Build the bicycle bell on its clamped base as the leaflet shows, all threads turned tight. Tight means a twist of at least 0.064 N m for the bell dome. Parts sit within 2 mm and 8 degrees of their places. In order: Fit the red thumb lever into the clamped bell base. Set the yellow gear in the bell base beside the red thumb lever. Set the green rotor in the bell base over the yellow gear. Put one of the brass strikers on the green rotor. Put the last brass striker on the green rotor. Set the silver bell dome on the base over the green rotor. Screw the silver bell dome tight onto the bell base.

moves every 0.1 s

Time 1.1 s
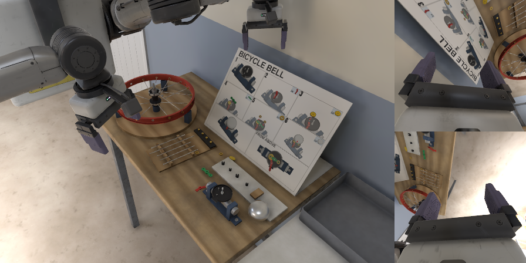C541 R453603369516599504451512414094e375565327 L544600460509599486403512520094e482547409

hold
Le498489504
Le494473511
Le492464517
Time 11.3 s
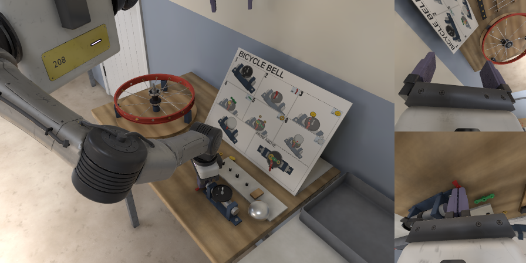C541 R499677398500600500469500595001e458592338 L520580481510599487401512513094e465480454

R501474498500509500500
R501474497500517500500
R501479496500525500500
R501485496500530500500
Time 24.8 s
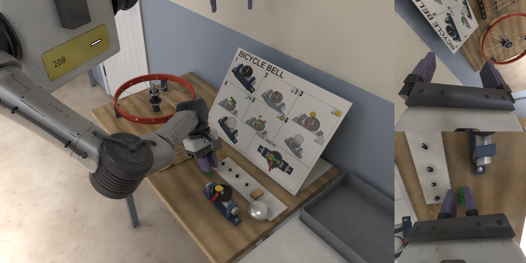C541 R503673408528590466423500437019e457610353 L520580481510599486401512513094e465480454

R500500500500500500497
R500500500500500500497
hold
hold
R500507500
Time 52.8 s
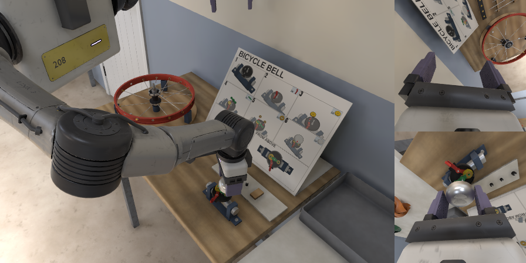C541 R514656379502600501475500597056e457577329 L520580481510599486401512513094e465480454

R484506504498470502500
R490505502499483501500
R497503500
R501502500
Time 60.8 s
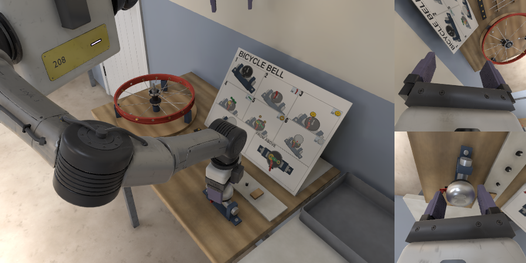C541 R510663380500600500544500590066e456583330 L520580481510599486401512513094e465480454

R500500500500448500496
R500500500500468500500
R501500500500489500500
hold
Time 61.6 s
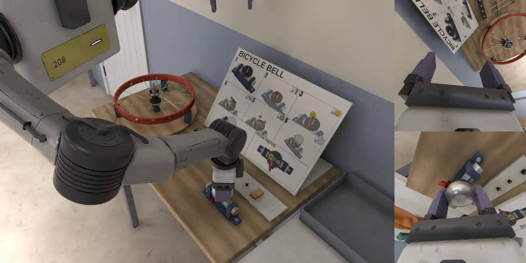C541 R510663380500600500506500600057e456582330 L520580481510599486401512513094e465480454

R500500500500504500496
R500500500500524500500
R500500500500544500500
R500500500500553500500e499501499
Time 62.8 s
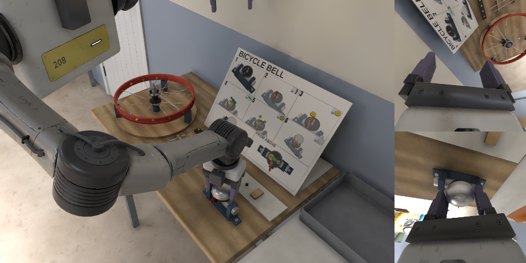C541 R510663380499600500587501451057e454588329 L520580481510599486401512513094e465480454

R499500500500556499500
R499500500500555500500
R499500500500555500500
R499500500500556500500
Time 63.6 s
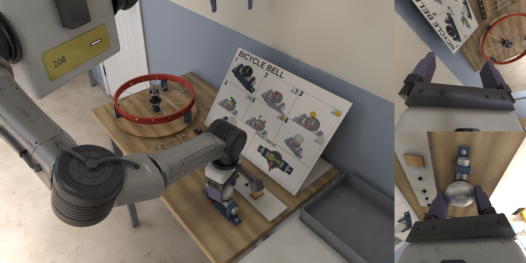C541 R510664380500600500433500426057e450596329 L521580481510599486401512513094e465479454

R499500500500555500500
R499500500500556500500
R500500500500556500500
R500500500501555500500e496509501
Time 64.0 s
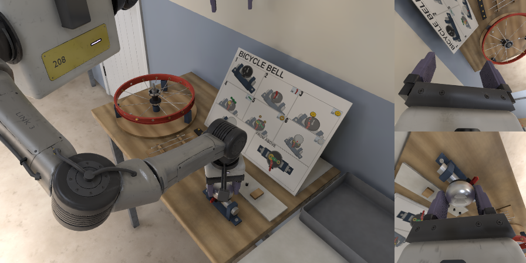C541 R510664380500600500400500501057e448601330 L520580481510599486401512513094e465479454

R500500500501551500510
R500500500500533500509
hold
hold
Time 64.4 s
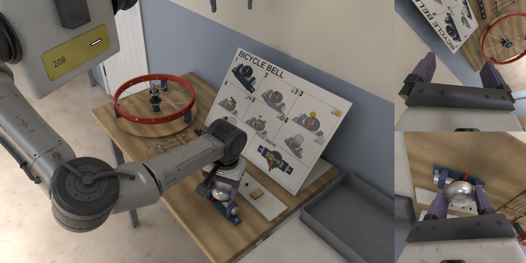C541 R510664380500600500408500539059e447603330 L520580481510599486401512513094e465480454

hold
hold
hold
hold
R500500500500477500500
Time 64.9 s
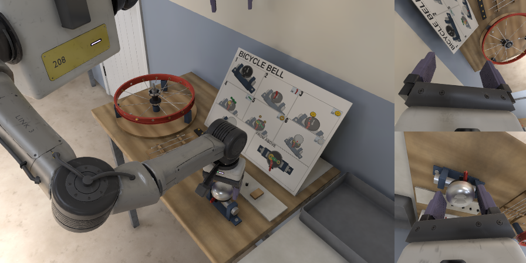C541 R510664380500600500406500535066e447603330 L520580481510599486401512513094e465480454

R500500500500454500500
R500499500500445500500
R500499500500444500500
R500500501500444500500
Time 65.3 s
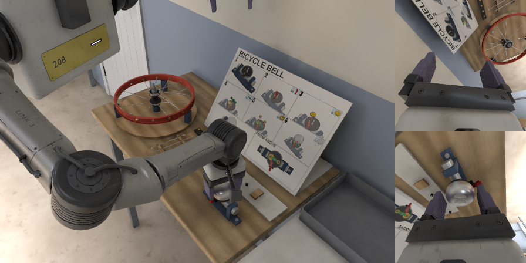C541 R510663380500600500407500464066e449599329 L520580481510599486401512513094e465480454

R500500500500445500500
R500500500500445500500
R500499499500445500500
R500500500500444500500
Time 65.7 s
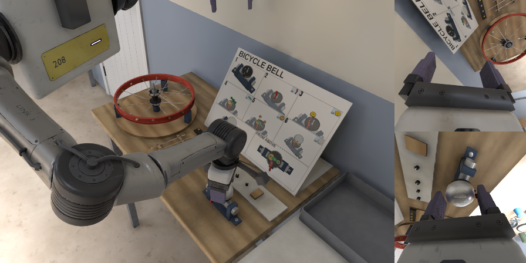C541 R510663380500600500474500403066e451595329 L520580481510599486401512513094e465480454

R500500500500444500500
R500500500500445500500e505488500
R500500500500445500500
R500499500500444500500
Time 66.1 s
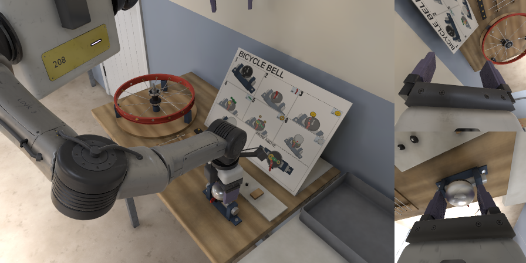C541 R510663380500600500546500411066e453590329 L520580481510599486401512513094e465480454

R500500500500444501500
R500500500500445500500
R500500500500445500500
R500500500500444500500
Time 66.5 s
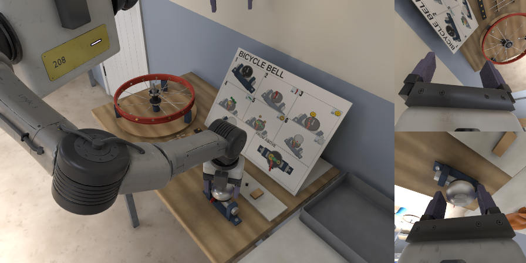C541 R510663380500600500599500485066e454587329 L520580481510599486401512513094e465480454

R500500500500444500500
R500500500500445500500
R500500500500444500500
R500499500500444500500
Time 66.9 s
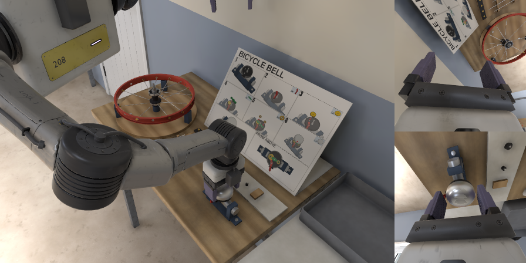C541 R510663380500600500577500564066e455585330 L520580481510599486401512513094e465480454

R500499500500445500500
R500500500500445500500
R500500500500448500496
R500500500500468500500
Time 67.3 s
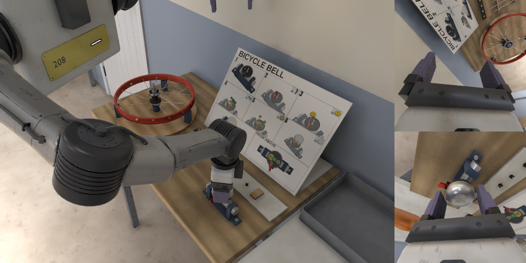C541 R510663380500600500510500599066e456583330 L520580481510599486401512513094e465480454

R500500500499489500500
hold
R500500500500500500496
hold
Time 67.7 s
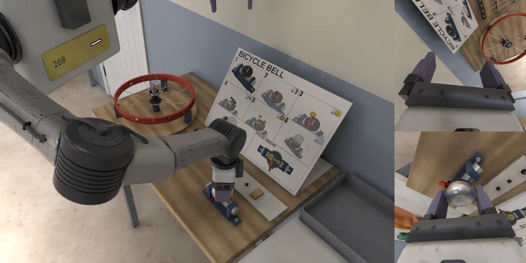C541 R510663380500600500506500600058e456582330 L520580481510599486401512513094e465480454

R500500500500500500496
hold
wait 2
R500500500500504500496
R500500500500523500500e501500501
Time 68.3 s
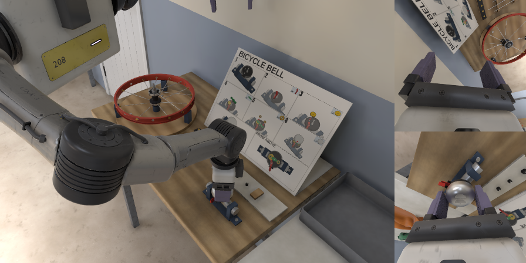C541 R510663380500600500508500600057e456582330 L520580481510599486401512513094e465480454

R500500500500544500500
R500500500500554500500
R500500500500555500500
R500500500500556500500
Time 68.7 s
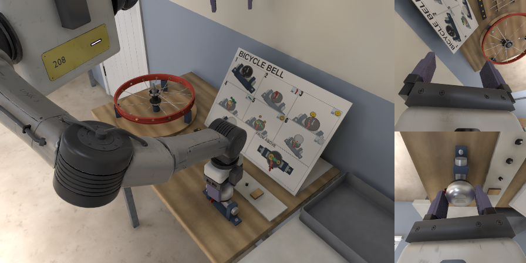C541 R510663380500600500573500568057e455584330 L520580481510599487401512513094e465480454

R500500499500556500500
R500500499500556500500e498503499
R500500499500555500500
R500500499500555499500
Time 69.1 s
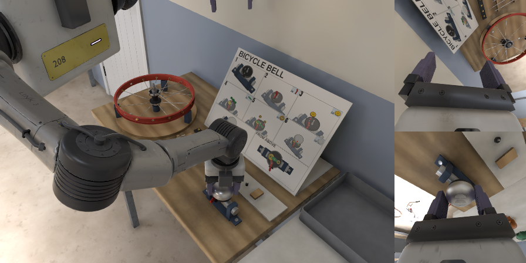C541 R510663380499600500600501491057e455586330 L520580482510599486401512513094e465479454

R499500499500556499500
R499500499500556500500
R499500499500556500500
R499500500499555500500
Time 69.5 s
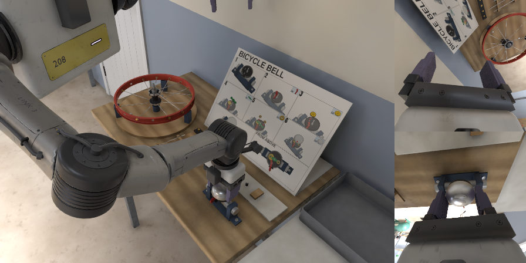C541 R511663380500600500559500419057e453590329 L521580482510599486401512513094e465479454

R499500500500555501500
R499500500500556500500
R499500500500556500500e497506499
R499500500500555500500
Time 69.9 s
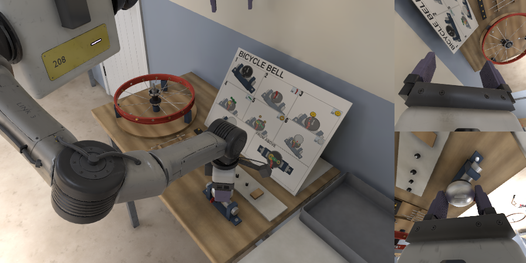C541 R511663380500600500479500402057e451593329 L521580481510599486401512513094e465480454

R499500500500555500500
R499500500500556500500
R499500500501556500500
R499500501501555500500
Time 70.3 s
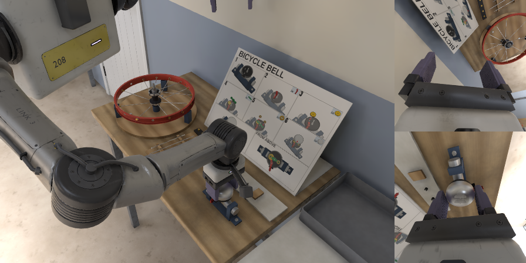C541 R511663380500600500419500442057e450598329 L521580481510599487401512513094e465480454

R499500501500555500500
R499500501500556500500e497509502
R500500501501552500510
R500500501500532500509
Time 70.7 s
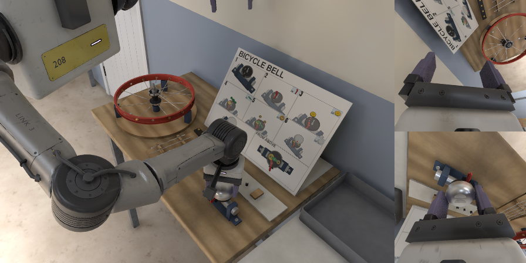C541 R510663380500600500405500530057e448602330 L521580481510599486401512513094e465480454

R500500501500511500500
hold
hold
hold
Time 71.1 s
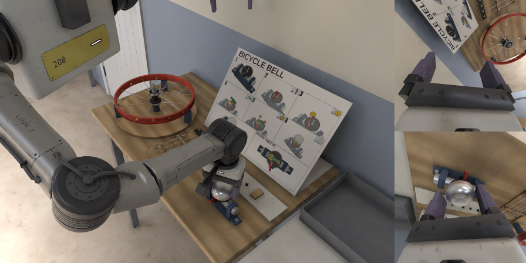C541 R510663380500600500408500539066e448603330 L520580481510599486401512513094e465480454

hold
hold
R500500500500477500500
R500500500500453500500
R500500499500445500500
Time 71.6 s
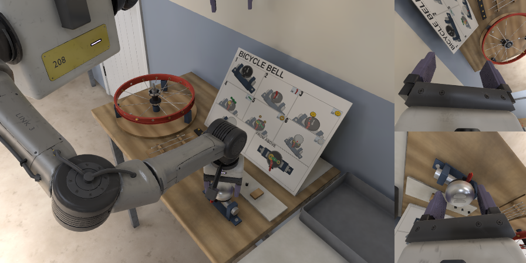C541 R510664380500600500401500516066e448601330 L520580481510599486401512513094e465480454

R500500499500445500500
R500500500500445500500
R500499500500444500500
R500500500500444500500
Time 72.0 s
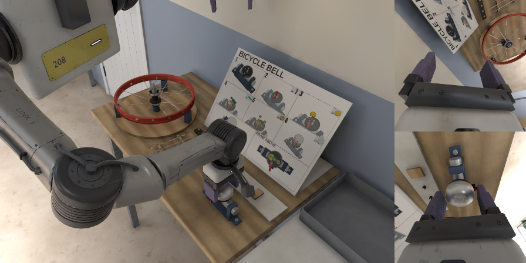C541 R510664380500600500429500429066e450596329 L520580481510599486401512513094e465480454

R500500500500445500500
R500500500500444500500e505488500
R500499500500444500500
R500499500500445500500
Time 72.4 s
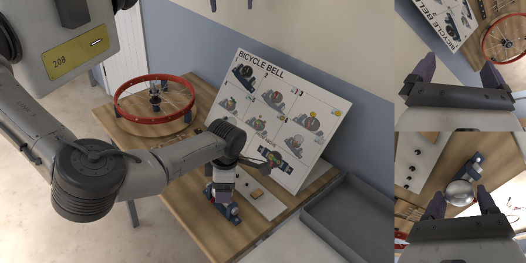C541 R510663380500600500506500400066e452592329 L521580481510599486401512513094e465479454

R500500500500445501500
R500500500500444501500
R501500500500444500500
R500500500500444500500
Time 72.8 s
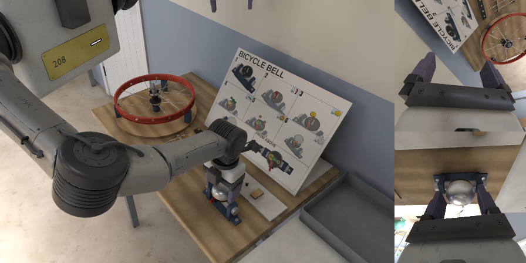C541 R510663380500600500578500438066e453588329 L520580481510599486401512513094e465479454

R500500500500445500500
R500500500500445500500
R500500500500444500500
R500499500500444500500
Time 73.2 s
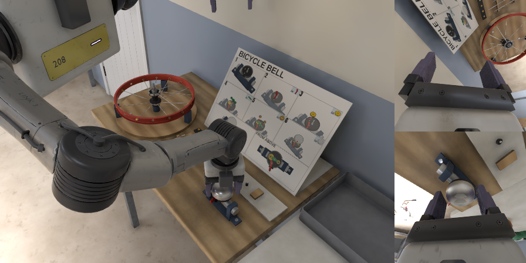C541 R510663380500600500599500517066e455586329 L520580481510599486401512513094e465479454

R500500500500444501500
R500500500500445501500
R500500500500445500500
R500500500500444500500
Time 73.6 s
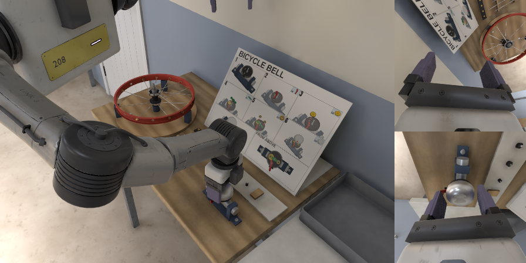C541 R510663380500600500553500585066e456583330 L521580481510599486401512513094e465479454

R500500500500448500496e504491502
R500500500500468500500
R500499500500489500500
R499500500500498500496
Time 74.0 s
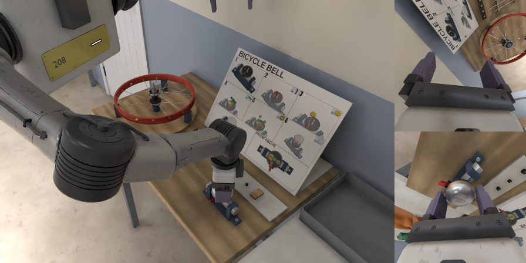C541 R510663380500600500506500600062e456581330 L521580481510599486401512513094e465480454

R500500500500500500500
R500500500500501500496
hold
hold
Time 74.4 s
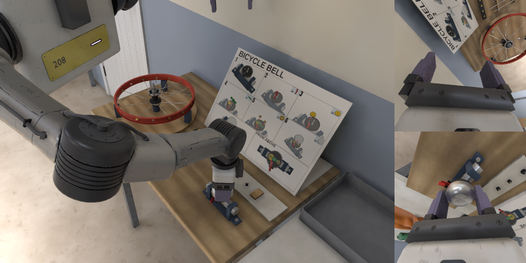C541 R510663380500600500506500600056e456581330 L521580481510599487401512513094e465480454

R500500500500504500496
R500500500500523500500
R500500500500544500500
R500500500500554500500
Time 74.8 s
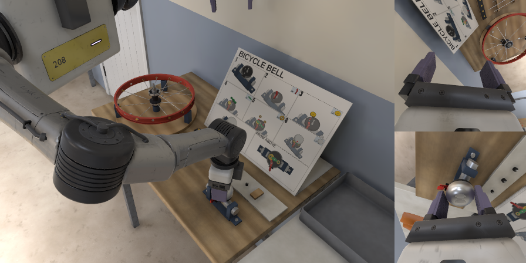C541 R510663380500600500540500592056e456582330 L521580481510599486401512513094e465480454

R500500500500555500500
R500500500500555500500
R500500499500556500500
R500500499500556500500
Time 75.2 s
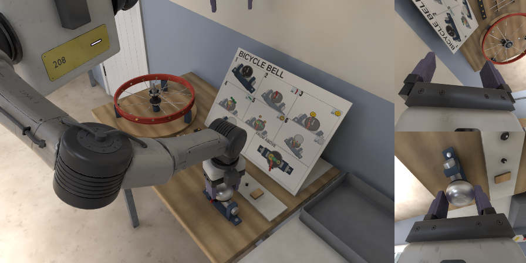C541 R510663380500600500595500532056e455585330 L520580481510599486401512513094e465480454

R500500499500555500500
R500500499500555500500
R499500499500556500500
R499500499500556500500
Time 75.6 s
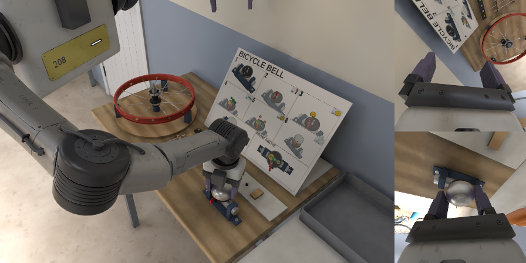C541 R510663380500600500587500450056e454588329 L521580482510599487401512513094e465480454

R499500500500555500500e499503500
R499500500500555500500
R500500500500555500500
R499500500499556500500
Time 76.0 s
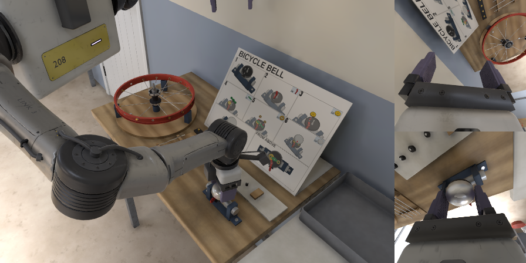C541 R510663380500600500521500402056e453591329 L521580481510599486401512513094e465480454

R500500500500556500500
R500500500500555500500
R500500500500555500500
R500500500500556500500
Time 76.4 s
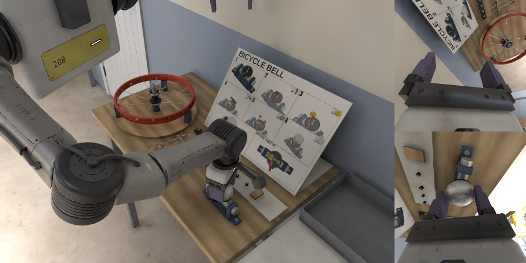C541 R510663380500600500441500419056e451595329 L520580481510599486401512513094e465480454

R500500500500556500500
R500500500500556500500
R500500500500556500500
R500500500500555500500
